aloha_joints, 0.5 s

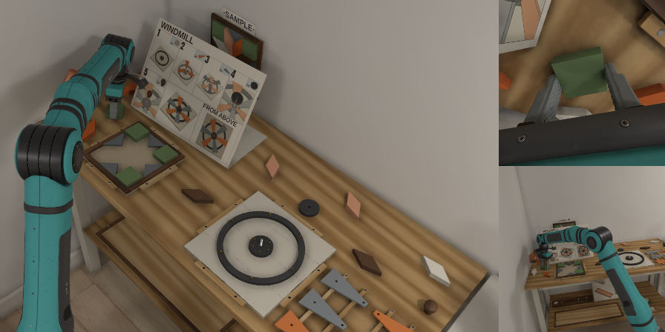R joints -50 27 78 9 75 -99, 588 673 22, -12 9 -99, -55 -83 -1, 53. Camera 74 -638 1176, 45 54 -71, 81 -59 7
[-0.869, 0.474, 1.363, 0.150, 1.313, -1.725, 0.48]

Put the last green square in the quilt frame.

[-0.869, 0.464, 1.322, 0.149, 1.364, -1.717, 0.43]
